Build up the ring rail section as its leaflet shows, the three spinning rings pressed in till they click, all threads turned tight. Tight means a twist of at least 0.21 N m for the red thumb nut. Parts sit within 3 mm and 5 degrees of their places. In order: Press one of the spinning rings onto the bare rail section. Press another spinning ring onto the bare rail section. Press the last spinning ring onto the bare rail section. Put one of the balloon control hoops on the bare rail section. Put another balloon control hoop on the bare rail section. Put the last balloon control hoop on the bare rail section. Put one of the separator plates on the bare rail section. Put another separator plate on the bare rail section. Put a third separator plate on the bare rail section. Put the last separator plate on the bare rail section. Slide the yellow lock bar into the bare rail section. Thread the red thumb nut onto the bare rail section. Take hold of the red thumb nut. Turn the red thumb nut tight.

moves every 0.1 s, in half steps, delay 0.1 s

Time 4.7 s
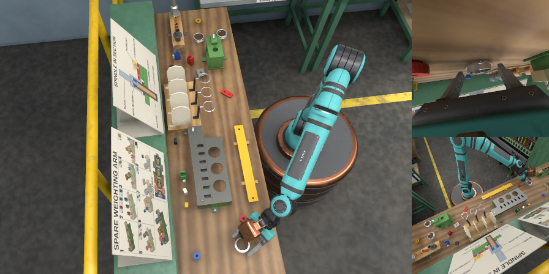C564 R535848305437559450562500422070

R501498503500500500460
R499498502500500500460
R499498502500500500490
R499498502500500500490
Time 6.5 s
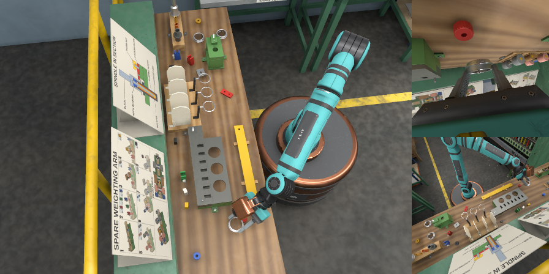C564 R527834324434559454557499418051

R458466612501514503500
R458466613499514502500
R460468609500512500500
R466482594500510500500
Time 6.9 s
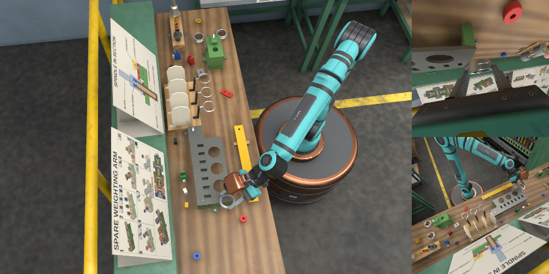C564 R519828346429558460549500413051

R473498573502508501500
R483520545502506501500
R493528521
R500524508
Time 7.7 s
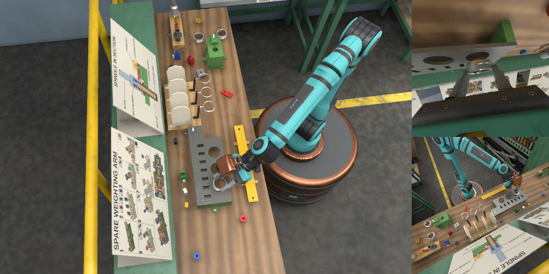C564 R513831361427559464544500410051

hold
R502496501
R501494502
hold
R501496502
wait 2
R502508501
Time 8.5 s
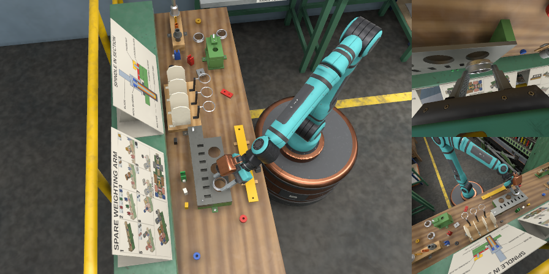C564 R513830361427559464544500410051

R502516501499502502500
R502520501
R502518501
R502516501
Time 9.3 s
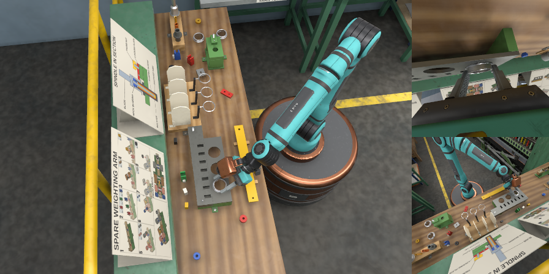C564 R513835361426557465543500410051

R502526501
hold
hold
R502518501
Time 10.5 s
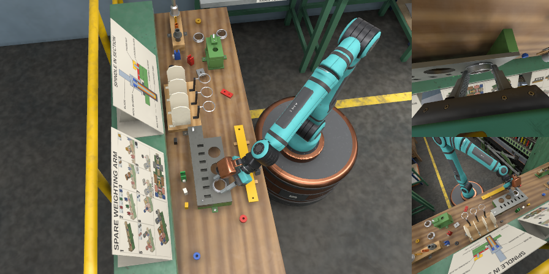C564 R513836361427559465543500410051

R502496501500498500513
hold
hold
hold
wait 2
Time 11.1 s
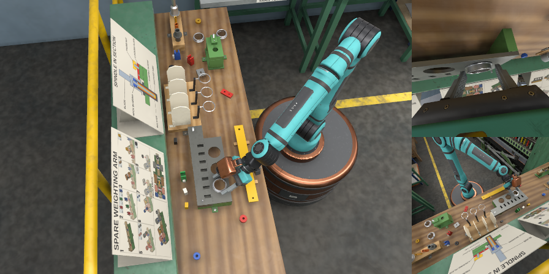C564 R513836361427559465544500410064

R507476504
R512454510499500502512
R525444530
R535456552
R546474578500502500500
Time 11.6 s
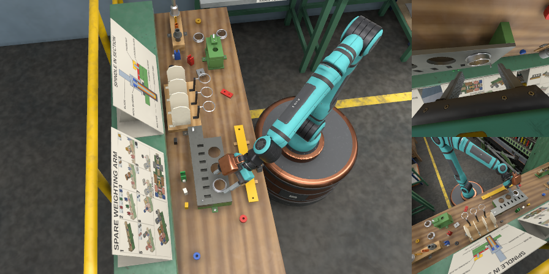C564 R515829363427558465544501410076

R551488598
R552494610500504500500
R548498616501506498500
R544498618501508498500
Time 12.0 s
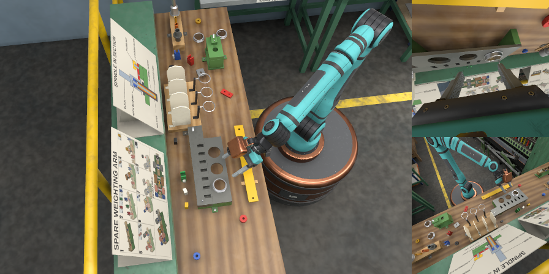C564 R524826380426558465543500410076

R538500620501510498500
R533498624500512500500
R528498624500516500500
R522498626500518500500
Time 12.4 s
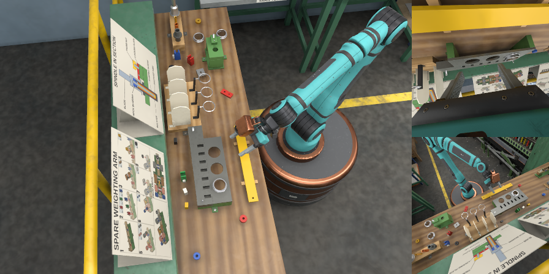C564 R531826403425558469538500407076

R516500627502518498500
R510498629502520498500
R507498628502522498500
R505498623502522500500
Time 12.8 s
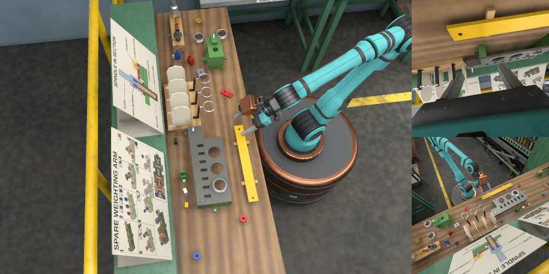C564 R535826427422559478527500404076

R504498619502522500500
R504498614502520500500
R502500610500520498500
R503500608500520498500
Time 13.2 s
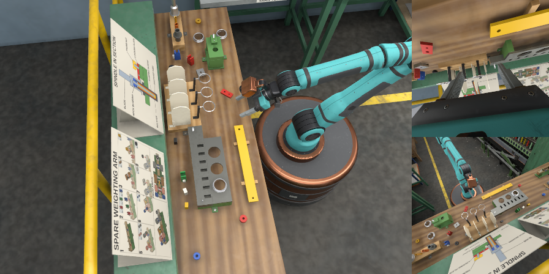C564 R536826449420559488514500401076

R502500606502520500500
R501498606502520500500
R503498608502518500500
R502500609502518498500
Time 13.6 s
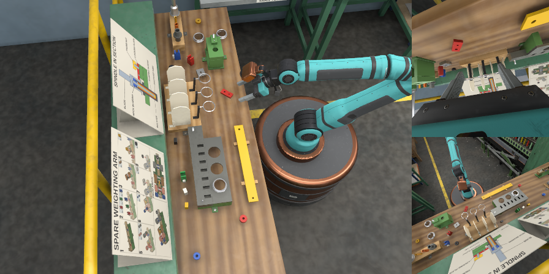C564 R537826469419559498502499400076

R503500609502520498500
R502500612502520498500
R503500616500520500500
R504500623500522500500
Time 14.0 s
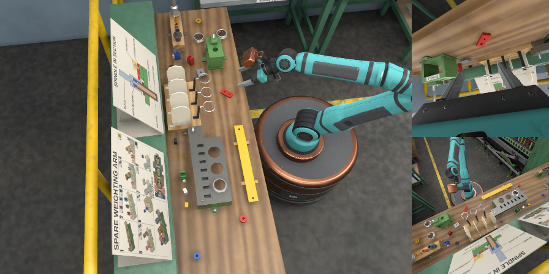C564 R538826491420560508489500401076

R505502628501522498500
R503500634501522497500
R499502635501522497500
R495504634500522500500
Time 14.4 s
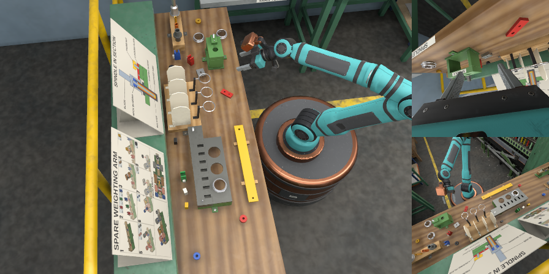C564 R539826512422560518478500402076

R492504633500520500500
R485506632500516500500
R477506630501514497500
R469510628501512497500
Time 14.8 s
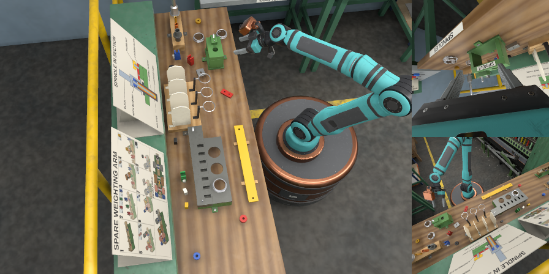C564 R538827536424560527466499406076

R464510624502510499500
R456514616
R451518606500504500500
R451536586
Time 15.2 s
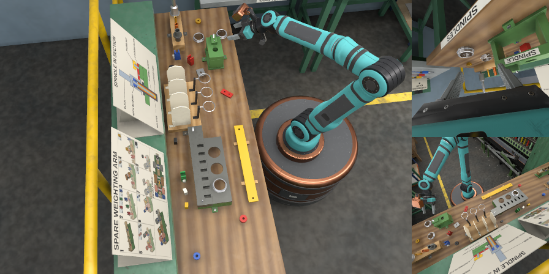C564 R531829559427561531461500408076

R454554561
R464558536
R476546518
R490526507
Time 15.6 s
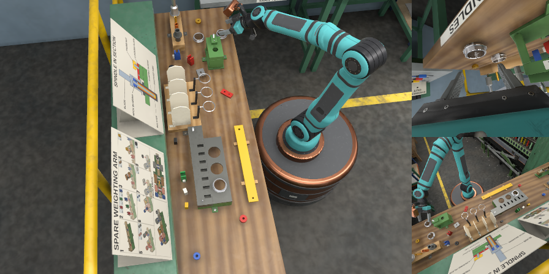C564 R522838573427561532460500408076

hold
R502500499
hold
hold
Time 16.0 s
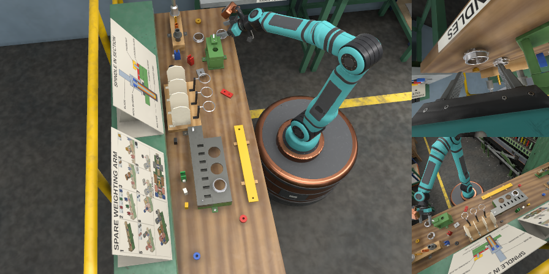C564 R520842573427561532460500409076

hold
hold
R503496498
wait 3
R502510503
R500524507501500502500
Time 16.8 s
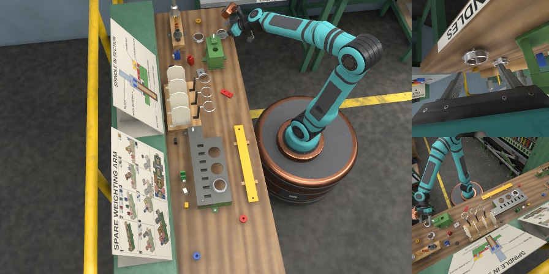C564 R520842573427561532460500409076

R500530507
R501526504
R503514501
R502506499
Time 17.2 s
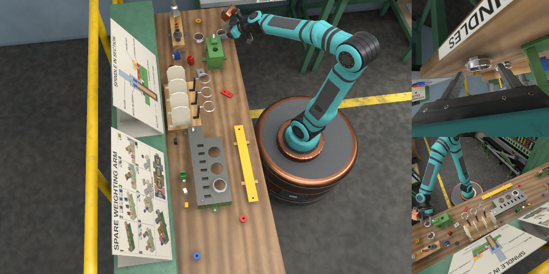C564 R520847574427560532460500409076

R502500499
hold
hold
R502498499500500500460
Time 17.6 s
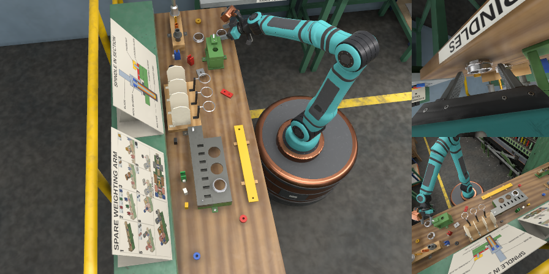C564 R519848574427560532460500409076

R502498499500500500460
R503498501500500500460
R503498501500500500460
R503498501500500500490
R502498499500502500490
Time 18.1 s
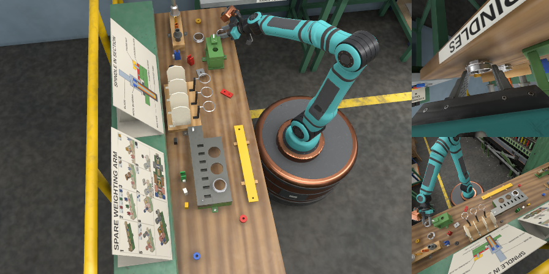C564 R519848574427560532460500408052

R502498499500502500490
R502496499500500500500
hold
hold
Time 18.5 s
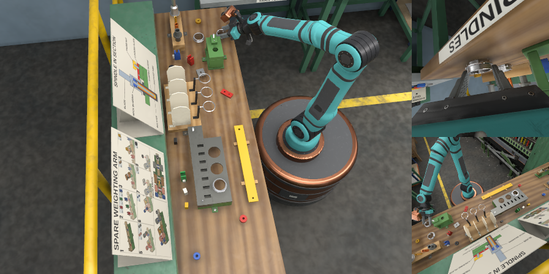C564 R519848574427560533459500409052

hold
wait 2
R503474498
R507448493
R520432472
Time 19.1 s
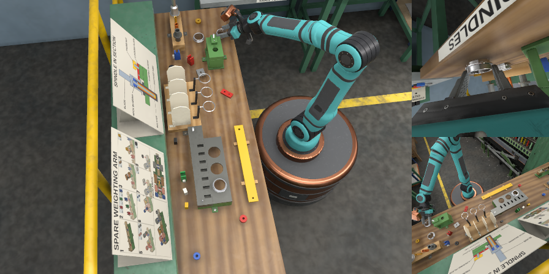C564 R519846574427560532459500409052

R532430450
R542436422501498502500
R547444404500494500500
R544452389500490500500
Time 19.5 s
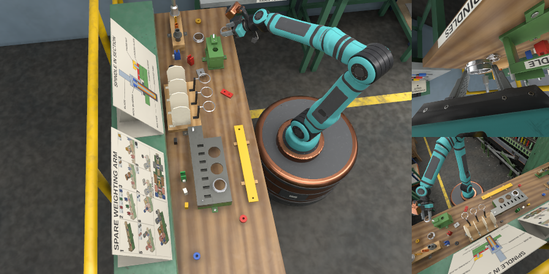C564 R525833564427560532460500408052

R538460382500486500500
R531466379498482501500
R525472376498478501500
R515478373498472501500
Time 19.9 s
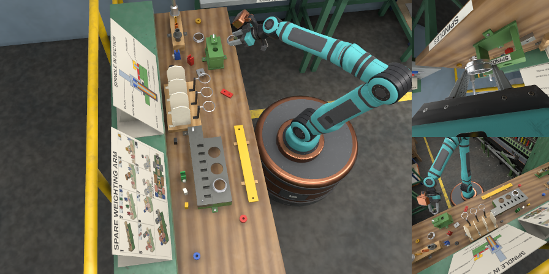C564 R532826541424560525469500405052

R507484368500470500500
R502490368499466498500
R498494368498464501500
R496498367498464501500
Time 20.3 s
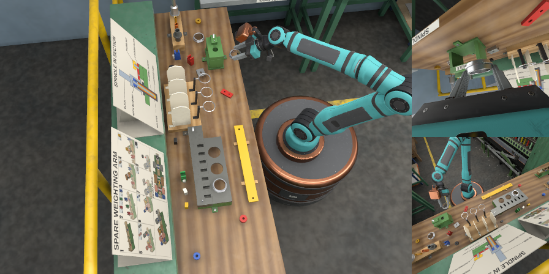C564 R533823516421560511488501401052

R493498367498464501500
R494496366498462500500
R494498367498462500500
R494500366498462500500
